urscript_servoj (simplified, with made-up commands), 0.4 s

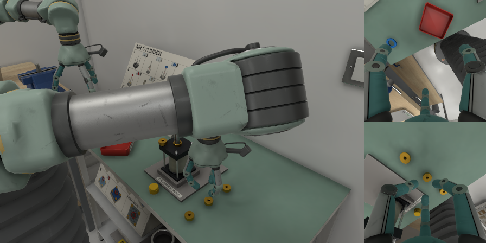R joints 99 40 -125 102 -108 71 31, 486 -233 65, 0 0 -100, -98 -18 0, 35, tips 0 -25 147, 22 13 146, -22 13 147. L joints 106 54 -99 122 -115 107 -57, 411 253 223, 0 0 -100, 0 -100 0, 142, tips 0 82 147, 71 -41 147, -71 -41 147. Torso joints 383. Base. Camera 81 -571 566, 60 63 -50, 71 -70 -3
right: servoj([1.7336, 0.6902, -2.1736, 1.7884, -1.8913, 1.2397, 0.5324])
right: rq_move(193)
right: set_thumb([0.000, -0.025, 0.147])
right: set_index([0.022, 0.013, 0.146])
right: set_middle([-0.022, 0.013, 0.147])
left: servoj([1.8424, 0.9507, -1.7356, 2.1324, -2.0022, 1.8625, -0.9967])
left: rq_move(0)
left: set_thumb([0.000, 0.082, 0.147])
left: set_index([0.071, -0.041, 0.147])
left: set_middle([-0.071, -0.041, 0.147])
set_torso([0.383])
set_base([0.000, 0.000, 0.0000])

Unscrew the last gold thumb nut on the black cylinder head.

right: servoj([1.8322, 0.6494, -2.1168, 1.8371, -1.8412, 1.3509, 0.6510])
right: rq_move(192)
right: set_thumb([0.000, -0.025, 0.146])
right: set_index([0.023, 0.013, 0.147])
right: set_middle([-0.023, 0.013, 0.147])
set_base([0.000, 0.000, 0.0001])
